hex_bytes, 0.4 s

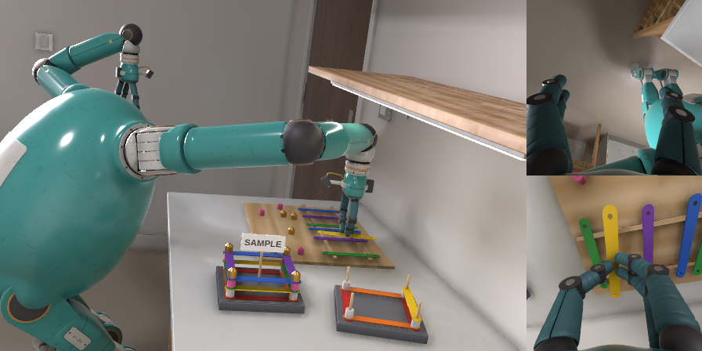R 265 464 1355, 0 100 0, 1 0 100, 0, tips 0 -9 146, 12 9 147, -12 9 147. L -410 301 1837, 0 100 -1, 57 -1 -82, 126, tips 0 75 145, 12 -74 147, -12 -74 147. Base. Camera 537, 3 25 97, 99 -11 0

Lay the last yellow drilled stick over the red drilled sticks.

81D54A7AB7FA80CBAAFFF800800800800800800800800800800800800800800800000800800800800800800800800800800800800
